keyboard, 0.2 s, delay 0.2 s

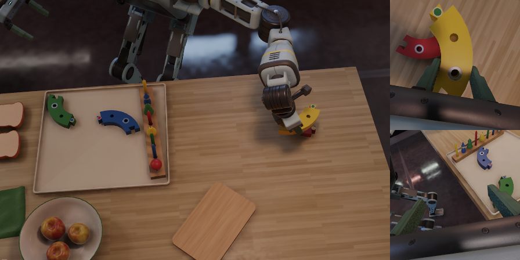R -572 1220 1212, 79 56 -25, -29 -2 -96, 110. L 295 1349 875, 40 91 13, 30 1 -95, 51. Base. Camera 1464, -2 84 54, 100 2 0

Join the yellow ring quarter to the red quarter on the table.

L> d30 f19 w2 q4 x8
